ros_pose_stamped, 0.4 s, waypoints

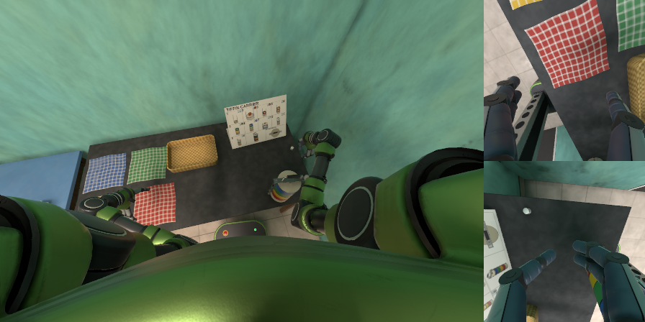R 505 -400 216, 0 0 -100, -96 -28 0, 26, tips 0 -22 145, 12 21 147, -12 21 147. L 298 471 229, 0 0 -100, 94 -35 0, 126, tips 0 75 145, 12 -74 147, -12 -74 147. Base. Camera 94 -7 1027, 43 -5 -90, -11 -99 0
right_pose: {position: {x: 0.5048, y: -0.4004, z: 0.2158}, orientation: {x: 0.800, y: -0.600, z: -0.001, w: 0.001}}
right_gripper: {position: 0.0259}
right_thumb: {thumb_x: 0.0000, thumb_y: -0.0218, thumb_z: 0.1452}
right_index: {index_x: 0.0115, index_y: 0.0212, index_z: 0.1465}
right_middle: {middle_x: -0.0115, middle_y: 0.0214, middle_z: 0.1468}
left_pose: {position: {x: 0.2983, y: 0.4709, z: 0.2291}, orientation: {x: 0.820, y: 0.572, z: 0.000, w: 0.001}}
left_gripper: {position: 0.1261}
left_thumb: {thumb_x: 0.0000, thumb_y: 0.0752, thumb_z: 0.1454}
left_index: {index_x: 0.0115, index_y: -0.0741, index_z: 0.1465}
left_middle: {middle_x: -0.0115, middle_y: -0.0741, middle_z: 0.1465}
base: {forward: 0.0000, left: 0.0000, turn_left: 0.000}

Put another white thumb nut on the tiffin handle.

right_pose: {position: {x: 0.5112, y: -0.4019, z: 0.2085}, orientation: {x: 0.802, y: -0.597, z: 0.001, w: -0.001}}
right_gripper: {position: 0.0260}
right_index: {index_x: 0.0115, index_y: 0.0215, index_z: 0.1464}
left_pose: {position: {x: 0.2981, y: 0.4711, z: 0.2286}, orientation: {x: 0.820, y: 0.572, z: 0.000, w: 0.001}}
base: {forward: 0.0005, left: -0.0007, turn_left: 0.000}
